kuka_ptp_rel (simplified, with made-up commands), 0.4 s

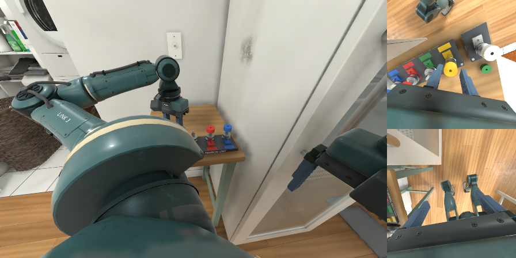R joints 111 5 -77 105 -66 98 -76, 283 56 167, 0 0 -100, 0 -100 0, 110. L joints 83 128 -65 133 107 -101 -139, 168 465 94, 0 -1 -100, -56 83 -1, 41. Torso joints 255. Base. Head 65 36. Camera 67 79 379, 34 73 -59, 90 -43 0

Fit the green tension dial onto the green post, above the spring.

R: PTP_REL {A1 0.11, A2 -0.03, A3 0.10, A4 -0.17, A5 0.12, A6 0.13, A7 -0.07}
L: PTP_REL {A1 -4.98, A2 6.32, A3 1.83, A4 -6.32, A5 1.06, A6 1.61, A7 17.21}
L: GRIP(45.4)
SET_torso({t1 -1.3})
